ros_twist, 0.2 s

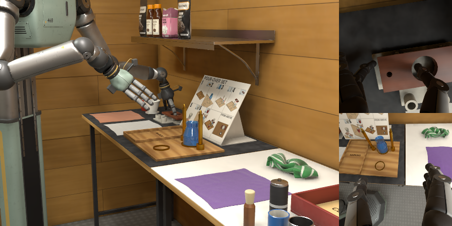R 550 -97 1055, 44 55 -71, 79 -62 1, 126, tips 0 -75 145, 23 74 147, 0 74 147, -23 74 147. L 358 752 832, 26 16 -95, 54 -84 0, 87, tips 0 53 145, 23 -103 129, 0 -52 147, -23 -101 131. Base. Camera 1241 -1574 1333, -36 91 -20, 93 36 -1

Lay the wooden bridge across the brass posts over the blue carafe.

right_twist: {linear: {x: 0.000, y: 0.000, z: 0.000}, angular: {x: 0.00, y: 0.00, z: 0.00}}
right_gripper: {position: 0.126}
right_thumb: {thumb_x: 0.000, thumb_y: 0.000, thumb_z: 0.000}
right_index: {index_x: 0.000, index_y: 0.000, index_z: 0.000}
right_middle: {middle_x: 0.000, middle_y: 0.000, middle_z: 0.000}
right_ring: {ring_x: 0.000, ring_y: 0.000, ring_z: 0.000}
left_twist: {linear: {x: 0.000, y: 0.000, z: 0.000}, angular: {x: 0.00, y: 0.00, z: 0.00}}
left_gripper: {position: 0.080}
left_thumb: {thumb_x: 0.000, thumb_y: -0.026, thumb_z: 0.000}
left_index: {index_x: 0.000, index_y: 0.000, index_z: 0.000}
left_middle: {middle_x: 0.000, middle_y: 0.022, middle_z: 0.000}
left_ring: {ring_x: 0.000, ring_y: 0.000, ring_z: 0.000}
cmd_vel: {linear: {x: 0.000, y: 0.000}, angular: {z: 0.00}}
